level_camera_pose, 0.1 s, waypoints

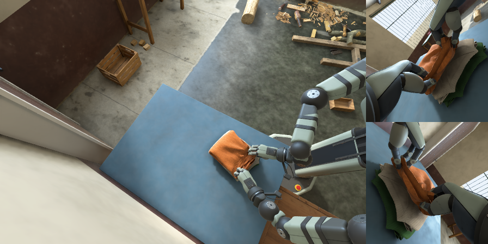R 305 856 168, -33 93 13, -88 -36 32, 2, tips 14 37 103, 17 53 106, 3 51 106, -10 45 102. L 231 854 78, -14 94 31, 40 34 -85, 0, tips 20 -36 103, 18 -49 107, 7 -45 105, -10 -39 103. Base. Camera 1748, -4 93 37, 100 5 0
R576714292467593513412464532002t500500500i500500500m500500500r500500500 L558713269486594531540534415000t500500500i500500500m500500500r500500500 B500500500

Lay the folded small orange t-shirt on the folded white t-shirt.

R576714292467593512412464531000t505531479i499475489m501487494r500499500 Lt499468479i498526486m497510494
